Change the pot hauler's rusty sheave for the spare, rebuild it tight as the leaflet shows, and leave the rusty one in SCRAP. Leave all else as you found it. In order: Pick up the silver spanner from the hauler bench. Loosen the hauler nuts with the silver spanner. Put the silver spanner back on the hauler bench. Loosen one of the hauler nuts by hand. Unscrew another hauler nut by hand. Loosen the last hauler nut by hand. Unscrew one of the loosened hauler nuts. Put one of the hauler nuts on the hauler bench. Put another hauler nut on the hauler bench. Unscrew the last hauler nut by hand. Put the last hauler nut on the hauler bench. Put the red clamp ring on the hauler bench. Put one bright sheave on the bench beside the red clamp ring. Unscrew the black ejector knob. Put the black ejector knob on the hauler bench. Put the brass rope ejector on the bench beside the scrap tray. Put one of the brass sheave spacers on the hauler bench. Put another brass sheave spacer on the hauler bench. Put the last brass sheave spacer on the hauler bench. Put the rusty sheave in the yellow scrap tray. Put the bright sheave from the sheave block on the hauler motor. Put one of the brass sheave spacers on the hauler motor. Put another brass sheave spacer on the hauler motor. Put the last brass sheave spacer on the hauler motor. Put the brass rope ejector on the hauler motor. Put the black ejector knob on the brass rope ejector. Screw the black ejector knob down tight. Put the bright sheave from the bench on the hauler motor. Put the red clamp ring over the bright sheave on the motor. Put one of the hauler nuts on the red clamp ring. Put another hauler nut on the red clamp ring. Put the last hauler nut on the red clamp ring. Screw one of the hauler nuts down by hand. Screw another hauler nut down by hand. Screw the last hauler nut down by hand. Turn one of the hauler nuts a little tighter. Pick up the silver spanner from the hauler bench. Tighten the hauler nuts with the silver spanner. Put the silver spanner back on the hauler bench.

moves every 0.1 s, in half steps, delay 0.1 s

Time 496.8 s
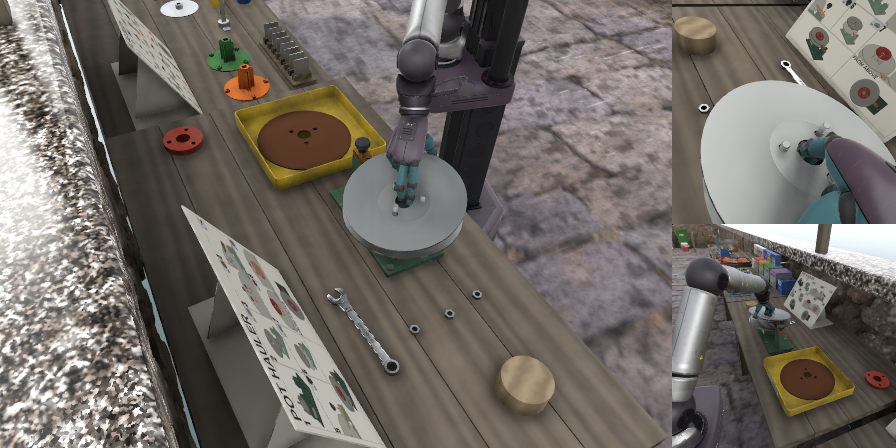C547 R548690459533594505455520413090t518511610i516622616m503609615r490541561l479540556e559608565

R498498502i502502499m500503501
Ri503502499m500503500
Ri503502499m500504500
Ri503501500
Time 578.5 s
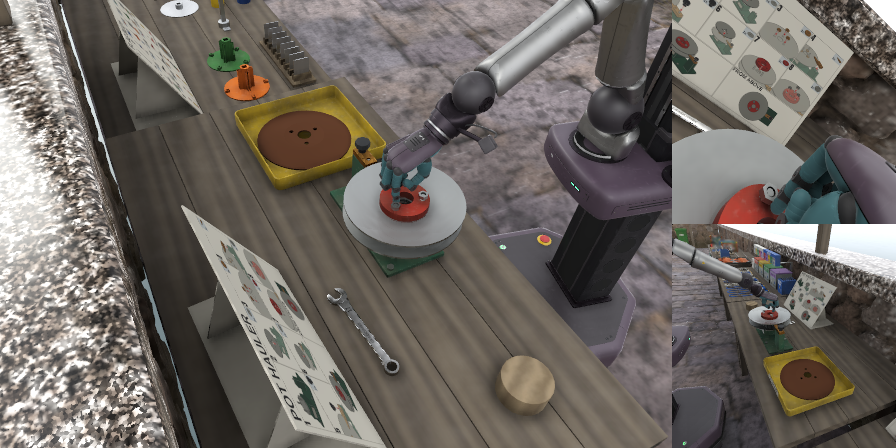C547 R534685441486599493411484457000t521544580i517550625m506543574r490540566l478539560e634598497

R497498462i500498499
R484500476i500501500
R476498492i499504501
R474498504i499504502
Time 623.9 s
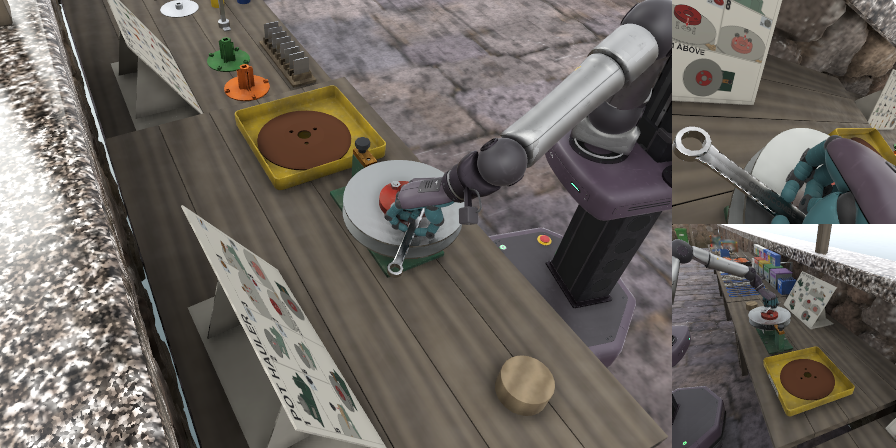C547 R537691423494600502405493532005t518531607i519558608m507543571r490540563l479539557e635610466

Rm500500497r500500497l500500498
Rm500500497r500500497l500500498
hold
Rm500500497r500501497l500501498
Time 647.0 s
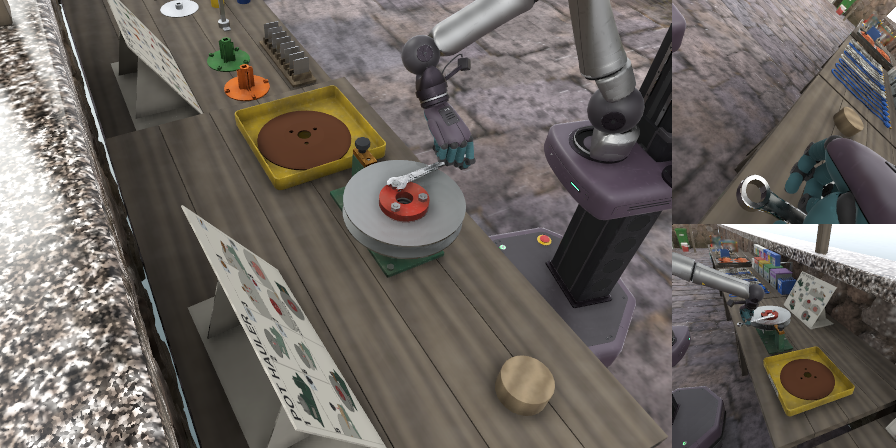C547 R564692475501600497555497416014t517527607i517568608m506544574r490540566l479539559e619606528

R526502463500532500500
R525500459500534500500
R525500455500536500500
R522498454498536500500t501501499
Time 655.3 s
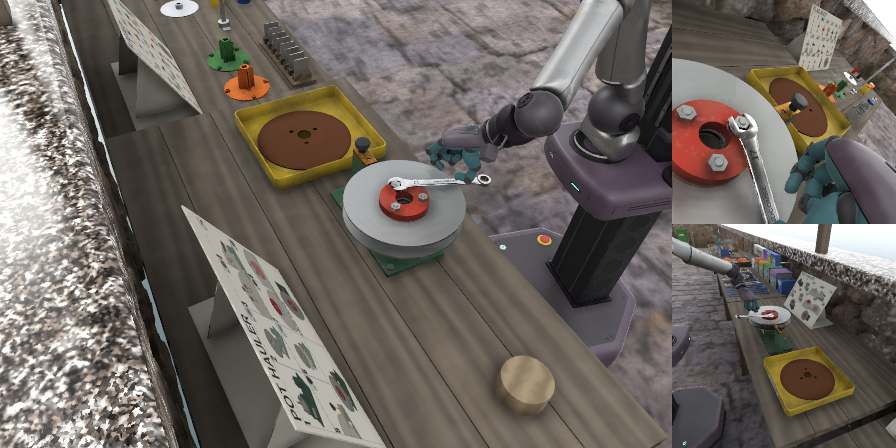C547 R559684456495600505425493565014t517526607i517568608m506544574r490540566l479539559e634597503

R491498497500550500500
R492498499500552500500
R494498499500552500500
R492498499500552502500
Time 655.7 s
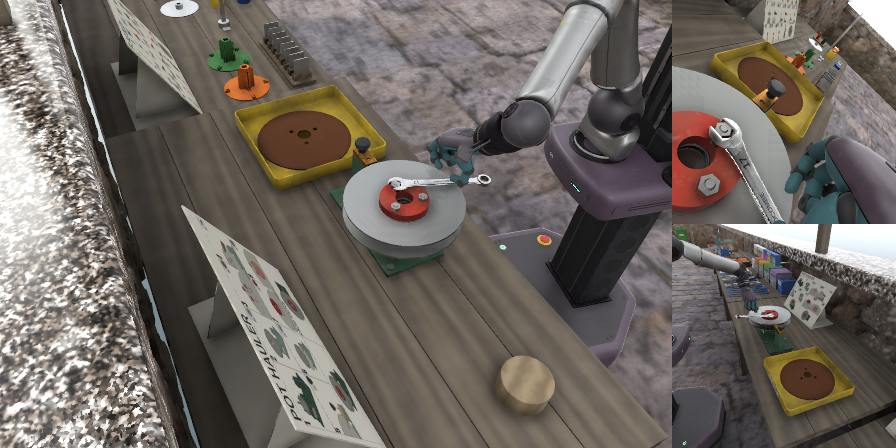C547 R558683455497600506445493583014t517526607i517568608m506544574r490540566l479539559e626601499

R492500499500550500500
R491500497500548500500
R494500499500544500500
R496498499500538500500
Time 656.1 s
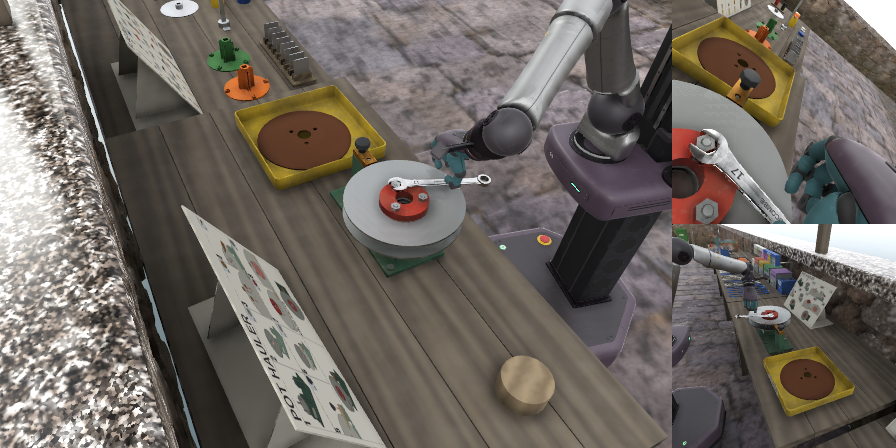C547 R556684455498600507469493595014t517526607i517568608m506544574r490540566l479539559e620605494

R496498501500528500500
R498498502500518500500
hold
hold
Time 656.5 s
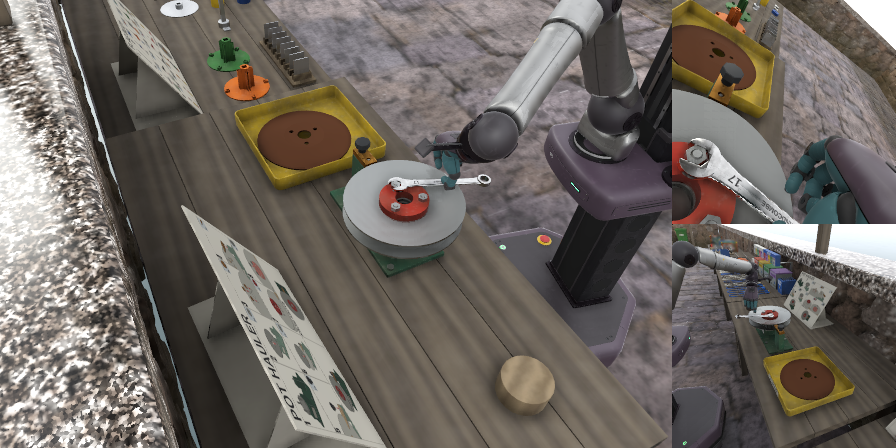C547 R556683454499600507485493599014t517526607i517568608m506544574r490540566l479539559e616608490

hold
hold
R499514508
R500530512500502500500e487506506
R498538514
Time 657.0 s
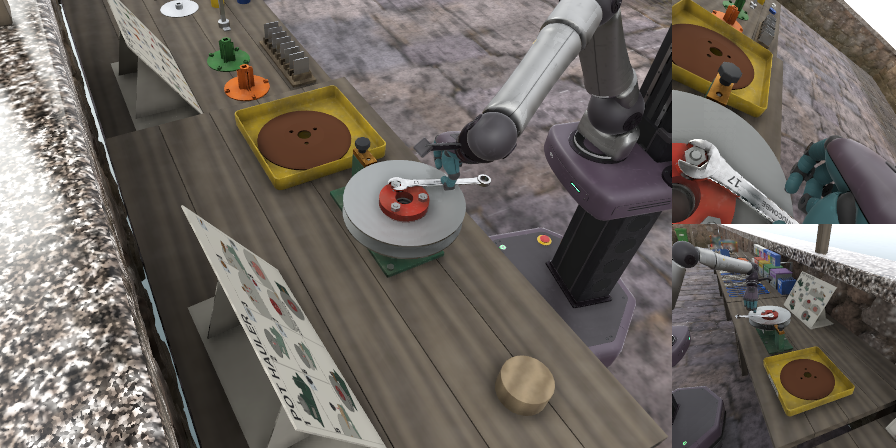C547 R556685455499600507485493599014t517526607i517568608m506544574r490540566l479539559e615608490

R500536510
R499530506
R503524504
hold
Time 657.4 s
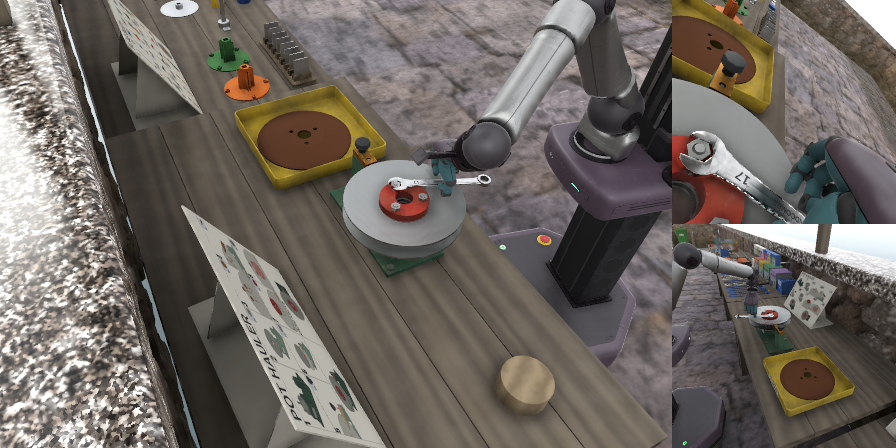C547 R555690456499600507486493599014t517526607i517568608m506544574r490540566l479539559e614609491

hold
hold
hold
Rt500505500i500495500
hold
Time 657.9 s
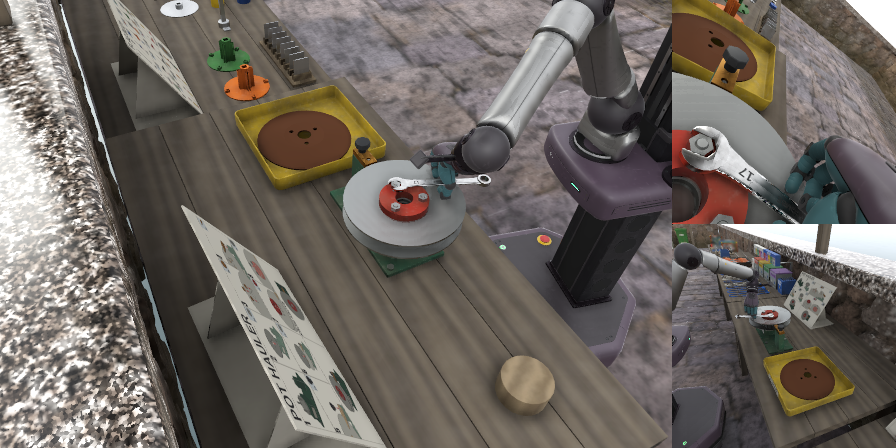C547 R555692456499600507486493599014t517527607i517568608m506544574r490540566l479539559e613610491

Ri500495500
Ri501495500
Rt500501500i501495500
Rt500502500i500499500
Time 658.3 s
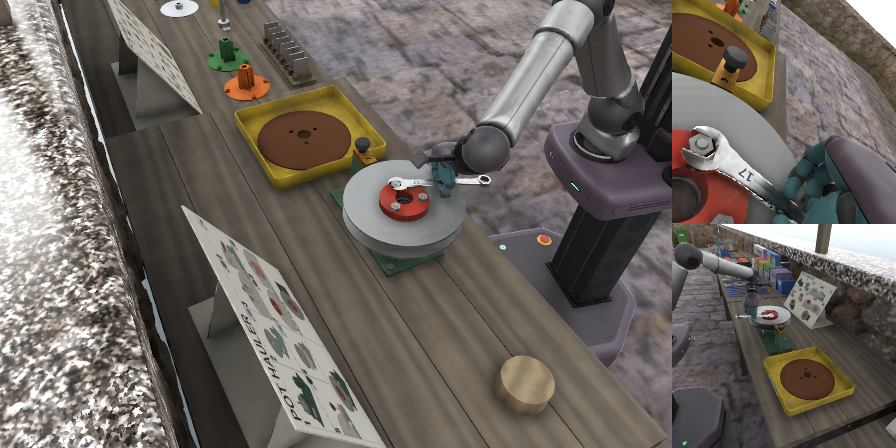C547 R555692456499600507486493599006t517531607i518562609m506544574r490540566l479539559e613610491

Rt500500499i500498498
R500500502t500502498i500496497m500500497r500501498l500501498
Rt500503498i501494497r500500497l501500497
Ri501495498m500500497l501501497
Rt501505498i501494498m500500497r500500497l501501497
Rm500500497r500500497
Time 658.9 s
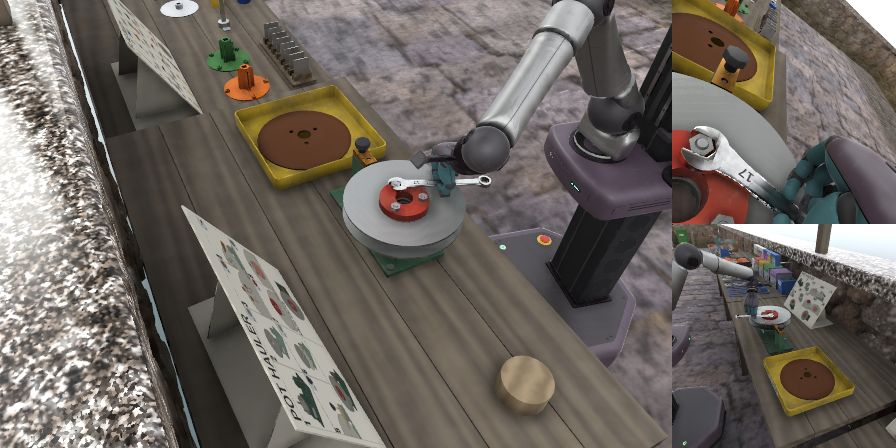C547 R555692456499600507486493599005t517532606i518560607m506544571r490540563l479539557e613610491

Rm500500497r500500497l500500498
Rm500500497r500500497l500500498
hold
Rm500500497r500501497l500501498
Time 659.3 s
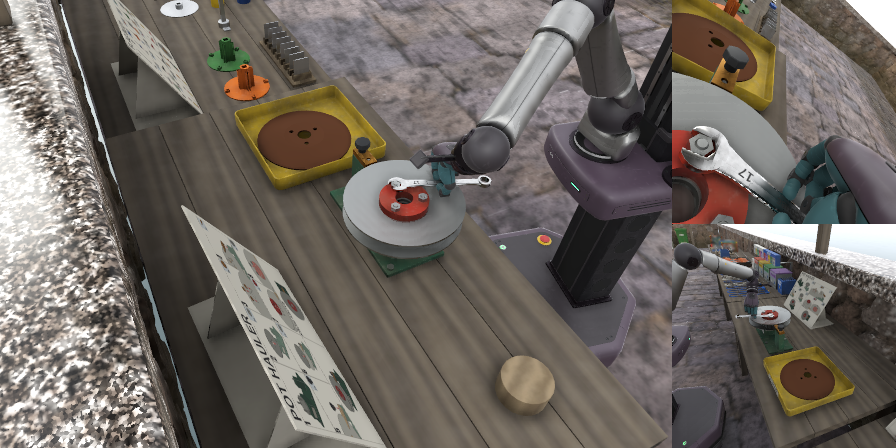C547 R555692456499600507486493599004t518533606i518560608m506544567r491540559l479540553e613610490

hold
hold
R501496504m500501498r499501499l500501499
R501492504500498500500
R507492507
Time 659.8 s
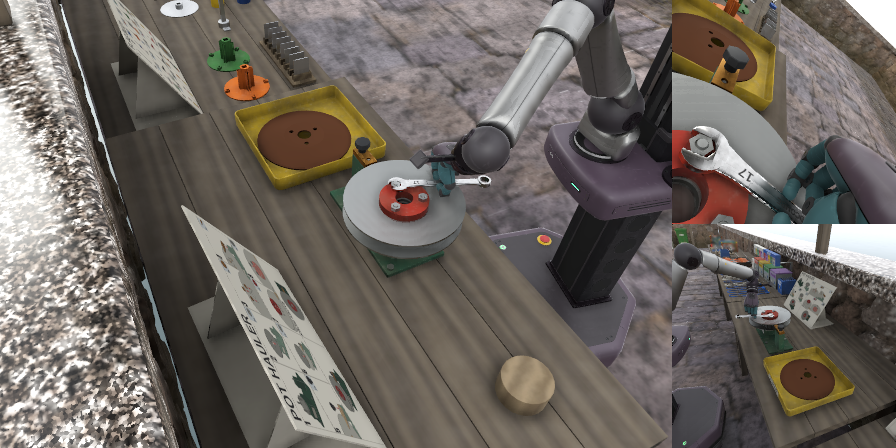C547 R555692456499600507486493599004t518533606i518560608m506544564r490541557l479541552e613610491

R514492510t500504498r500502499
R520494513t500503499
R525490514t500502499i501495498m500500501r500500501l500499501
R523476514
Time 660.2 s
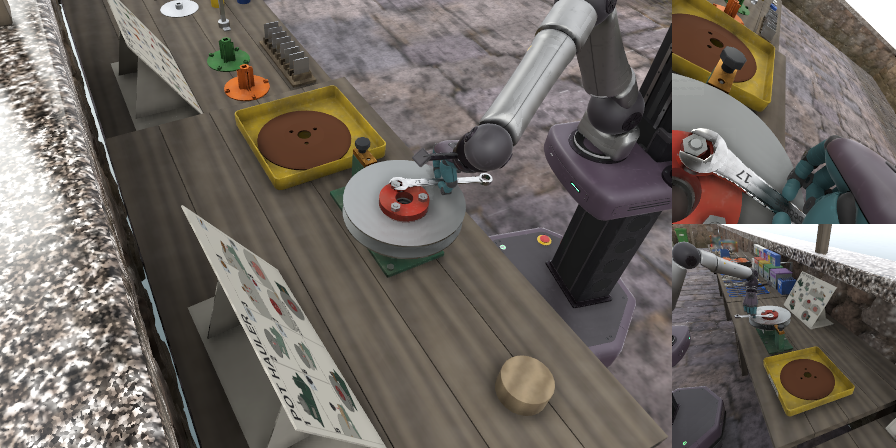C547 R557691457499600507485493599005t518533606i518560608m506545563r490543556l478542551e615608492

R518458511500498500500m500500503r500499502l501499502
R499440508500490500500
R479434508500480500500
R454448506500468500500t500504498i501494497m500500499l500500499
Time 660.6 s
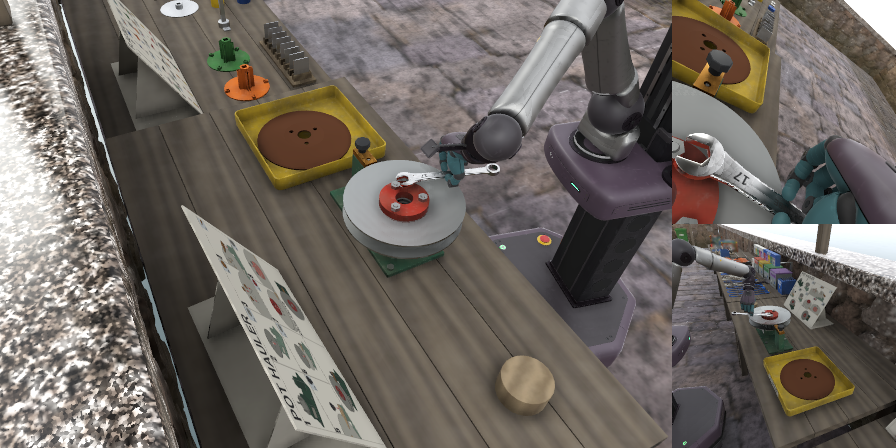C547 R559686459499600507484493598005t518533606i518560608m506545565r490542558l479541553e618606493

R438468507500458502500m500500498r500501499l500501499
R428486506500452502500e491502518
R424494507502448502500
R424496507502448502500m500500499r499501498l500500499
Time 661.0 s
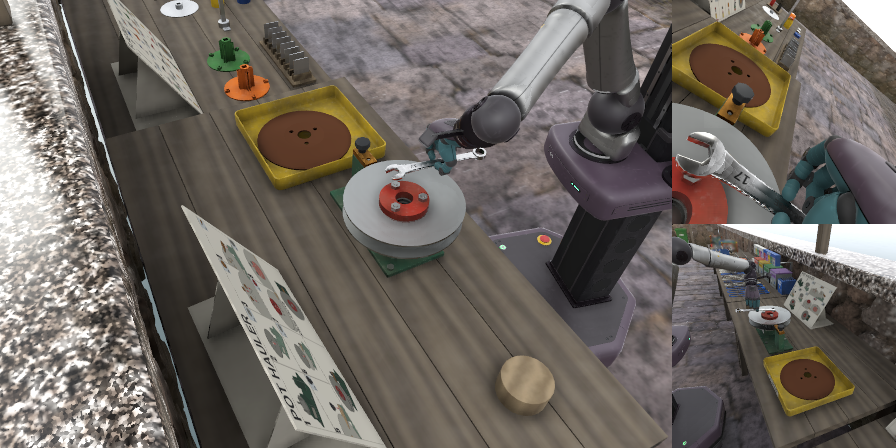C547 R551680459498600507465493593005t518533606i518560608m506545564r490543557l478542552e620605495

R424498507502448502500
R424498507500448502500
R422498507500446502500
R422498509500446502500
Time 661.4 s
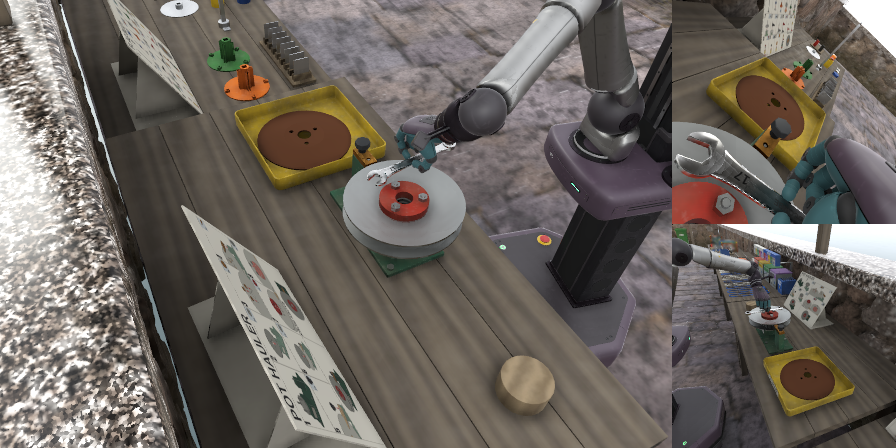C547 R539680460495600507441491580005t518533606i518560608m506545563r489543556l478542551e618605498

R422498509500446502500
R422498509500446502500
R422498507500448502500e477510532
R422498507500448502500e474514535
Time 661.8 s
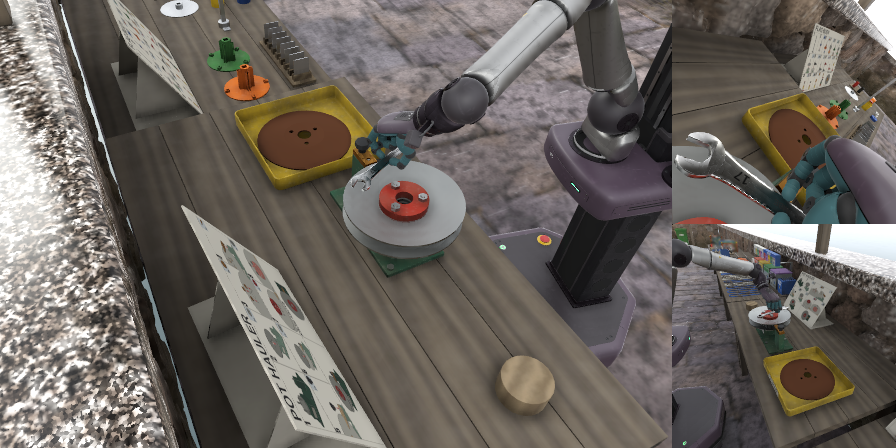C547 R525680461493600506418491557005t518533606i518560608m506545563r489543556l478542551e616606503

R422498507500448502500
R422496507500446502500
R422496507500446502500
R422496507500446502500
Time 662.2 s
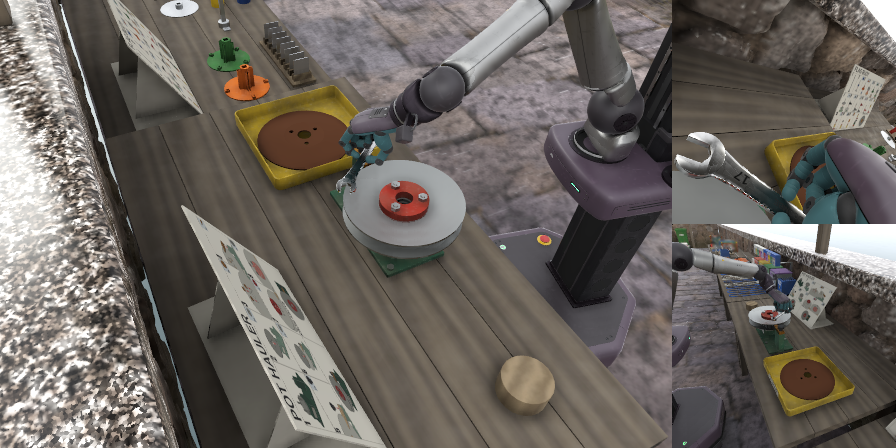C547 R513680462491600504406490532005t518533606i518560608m506545563r489543556l478542551e611609509

R422498509500448502500
R422498507500448502500
R422498507500448502500
R424498507500446502500e437564549
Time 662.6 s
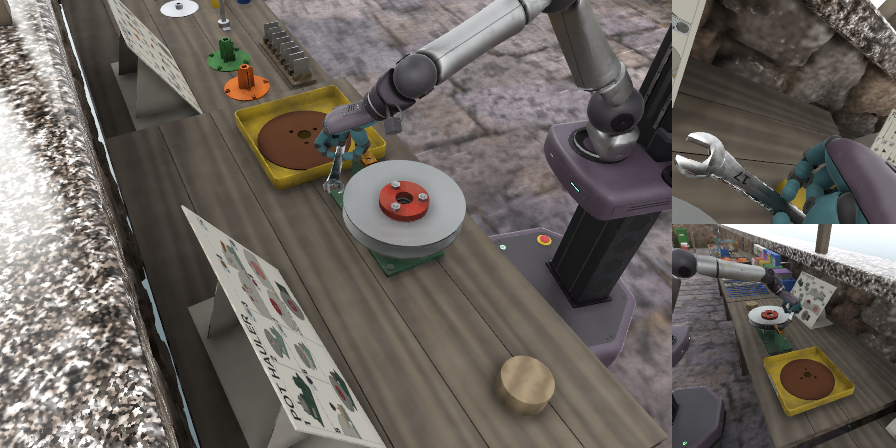C547 R500680463490599502401490504005t518533606i518560608m506545563r489543556l478542551e604615515

R422498509500446502500e433574548
R422496509500446502500e430584542
R422496509500448502500e430590528
R426496509500450502500e433594514
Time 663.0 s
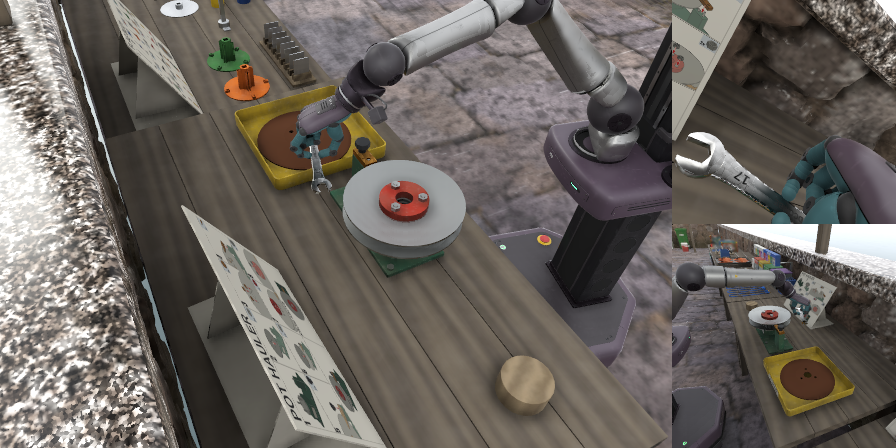C547 R488680464489599500404490476005t518533606i518560608m506545563r489543556l478542551e593626521

R434500507500456502500e439592498
R450506507500464502500
R466512504500474502500
R482512503
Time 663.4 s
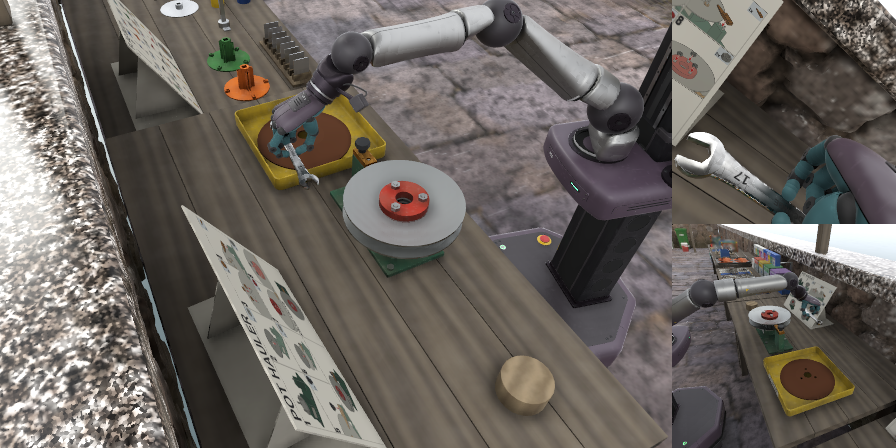C547 R478680465489599498412489454005t518533606i518560608m506545563r489543556l478542551e585639521

hold
hold
hold
hold
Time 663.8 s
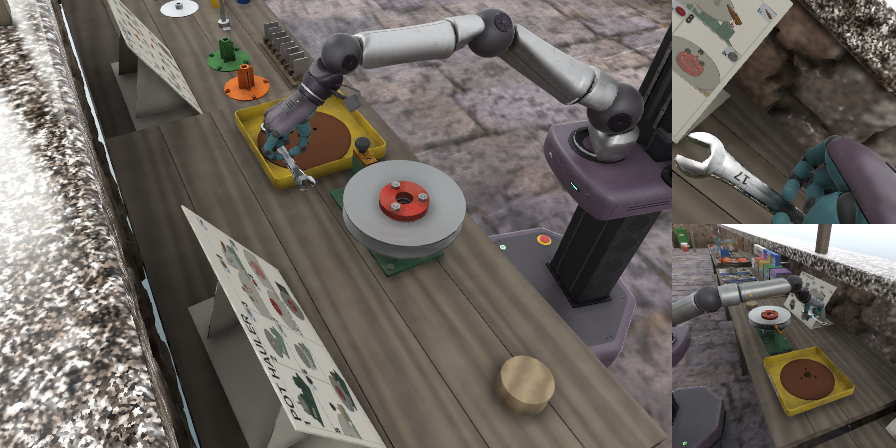C547 R476682465489599498414489450005t518533606i518560608m506545563r489543556l478542551e584641521

B501500500
B508497500
B521492500
B537487499
B549483499
